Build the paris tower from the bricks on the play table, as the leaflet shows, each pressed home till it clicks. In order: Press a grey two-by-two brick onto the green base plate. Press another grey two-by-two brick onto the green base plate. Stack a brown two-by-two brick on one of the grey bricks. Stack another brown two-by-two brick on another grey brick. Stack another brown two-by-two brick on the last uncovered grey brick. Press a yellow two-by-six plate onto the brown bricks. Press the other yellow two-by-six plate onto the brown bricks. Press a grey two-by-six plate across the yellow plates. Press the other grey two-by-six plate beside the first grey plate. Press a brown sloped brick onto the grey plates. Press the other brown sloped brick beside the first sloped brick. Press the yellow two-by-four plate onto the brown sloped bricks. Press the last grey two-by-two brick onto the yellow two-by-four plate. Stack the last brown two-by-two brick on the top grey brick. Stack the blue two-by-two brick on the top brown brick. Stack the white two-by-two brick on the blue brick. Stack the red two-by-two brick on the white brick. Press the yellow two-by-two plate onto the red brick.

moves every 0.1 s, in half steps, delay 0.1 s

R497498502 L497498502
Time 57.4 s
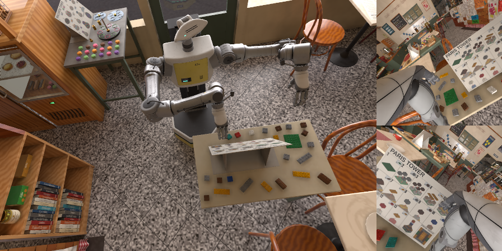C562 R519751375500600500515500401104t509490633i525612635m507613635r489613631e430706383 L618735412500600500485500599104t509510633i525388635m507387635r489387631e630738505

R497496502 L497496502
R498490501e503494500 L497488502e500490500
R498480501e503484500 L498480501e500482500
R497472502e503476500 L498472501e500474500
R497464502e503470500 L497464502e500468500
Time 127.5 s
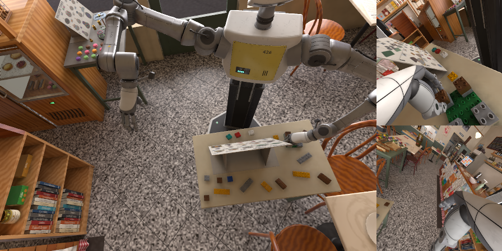C562 R426677356500600500474500403104t509490633i525612635m506613635r489613631e415626465 L629804368500600500600500496026t515470634i526429635m507429635r489454560e705691390

L507500502t501468488
L503500508t501468488
L500500507t501468488
L498500504t501468488
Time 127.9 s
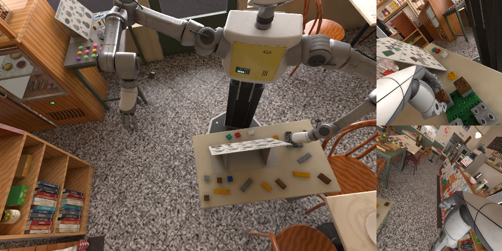C562 R426677356500600500474500403104t509490633i525612635m506613635r489613631e415626465 L630804369500600500600500496026t515470634i526429635m507429635r489454560e706691391

Lt501468488
L499504498t501468488
L500508500t501468488
L500512500t501468488
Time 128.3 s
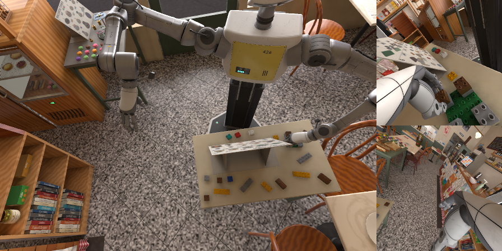C562 R426677356500600500474500403104t509490633i525612635m506613635r489613631e415626465 L630805369500600500600500496026t515470634i526429635m507429635r489454560e705692391

L500514500t501468488
L500512500t501468488
Lt501468488
Lt501468488
Lt501468488
Lt501468488
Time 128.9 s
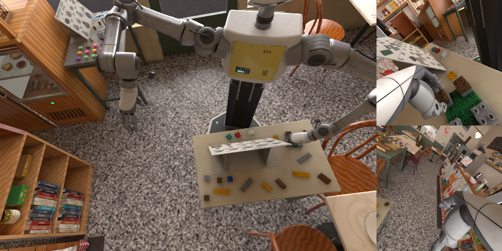C562 R426677356500600500474500403104t509490633i525612635m506613635r489613631e414626465 L630805369500600500600500496026t515471634i526429635m507429635r489454560e705692391

L503506500t500483495i499508498m500508497
L503500500t500499500i500501500m500501500
L500498500t500501500i500499500m500499500
hold
L501500502t500500499i500499500m500499500
Li500499500m500499500
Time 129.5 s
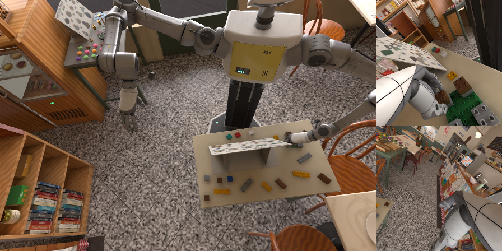C562 R426677355500600500474500403104t509490633i525612635m506613635r489613631e415626465 L630805369500600500600500496030t515473634i526427635m507427635r489454560e705692391

Lt499504500i500495500m500496500
Lm500495500r500502505
Lm499497500r500501506
Lt500500501i500499500r500501506
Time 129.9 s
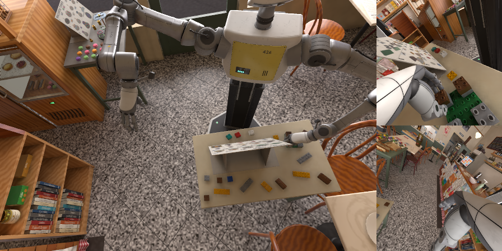C562 R426677356500600500474500403104t509490633i525612635m506613635r489613631e415626465 L630805369500600500600500496037t514476634i526423635m507423635r489455563e705692391

L500488503t500501500i500499500m500499500r500501506
L500470503m500499500r500501505
L504460502500494500500r500501504
L508460504500482500500
